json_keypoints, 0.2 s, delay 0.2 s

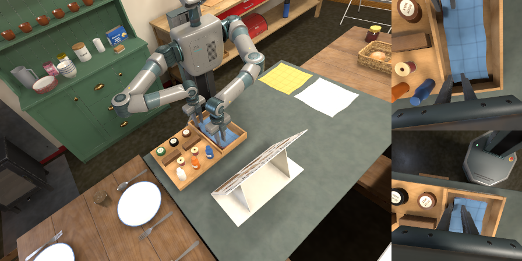R 424 -249 55, 0 0 -100, -19 98 0, 26. L 617 -211 54, 0 0 -100, -19 98 0, 25. Base. Camera 1268 -492 985, -64 16 -75, 44 88 -19
{"right": {"points": [424.2, -249.3, 174.7, 428.8, -271.6, 54.6, 420.0, -226.4, 54.7]}, "left": {"points": [616.5, -211.3, 174.1, 612.5, -189.0, 54.1, 621.2, -233.5, 54.1]}, "base": [0.0, 0.0, 0.000]}

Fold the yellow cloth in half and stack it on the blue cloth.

{"right": {"points": [421.1, -232.6, 245.2, 425.9, -257.2, 125.3, 416.4, -208.1, 125.2]}, "left": {"points": [613.9, -195.6, 245.4, 609.1, -171.6, 125.5, 618.3, -219.0, 125.4]}, "base": [0.2, -0.1, 0.000]}
